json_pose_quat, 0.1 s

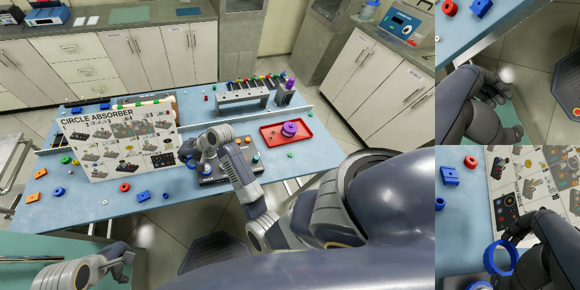R 441 -24 126, 1 0 -100, 60 80 1, 49, tips 15 15 124, 24 78 125, 6 78 125, -10 41 57, -22 41 51. L 157 253 93, -47 0 -88, -88 0 47, 40, tips 15 -19 124, 21 -75 125, 4 -74 126, -12 -75 122, -27 -77 109. Base. Head -18 56. Camera 99 -21 738, 53 -17 -83, -31 -95 0
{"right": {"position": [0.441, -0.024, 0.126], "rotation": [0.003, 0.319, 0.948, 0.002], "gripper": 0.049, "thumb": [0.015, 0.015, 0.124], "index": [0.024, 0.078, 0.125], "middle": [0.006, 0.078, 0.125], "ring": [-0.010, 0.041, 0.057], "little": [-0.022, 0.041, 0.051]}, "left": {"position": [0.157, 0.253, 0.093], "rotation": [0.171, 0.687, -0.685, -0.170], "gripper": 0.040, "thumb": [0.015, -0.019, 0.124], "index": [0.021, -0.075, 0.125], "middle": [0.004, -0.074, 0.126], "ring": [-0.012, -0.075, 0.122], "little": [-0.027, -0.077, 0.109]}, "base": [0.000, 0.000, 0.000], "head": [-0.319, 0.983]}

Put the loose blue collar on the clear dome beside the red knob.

{"right": {"position": [0.431, -0.073, 0.143], "rotation": [0.000, 0.305, 0.952, -0.001], "gripper": 0.034, "thumb": [0.016, 0.028, 0.122], "index": [0.023, 0.071, 0.124], "middle": [0.006, 0.072, 0.124], "ring": [-0.011, 0.042, 0.056], "little": [-0.021, 0.041, 0.051]}, "left": {"rotation": [0.170, 0.687, -0.686, -0.170], "thumb": [0.015, -0.019, 0.125], "index": [0.021, -0.074, 0.126]}}
